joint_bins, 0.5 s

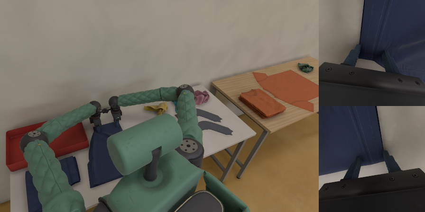R joints 83 52 -103 94 84 -71 -28, 804 -354 819, 0 0 -100, 95 -31 0, 57. L joints 84 0 -107 66 91 -72 -41, 844 -215 819, 0 0 -100, -95 31 0, 57. Torso joints 700. Base. Camera -188 267 1990, 51 -56 -65, -69 -72 9

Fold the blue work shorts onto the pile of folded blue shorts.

126 127 128 126 128 129 127 132 127 127 128 126 128 128 127 132 128 128 128 128
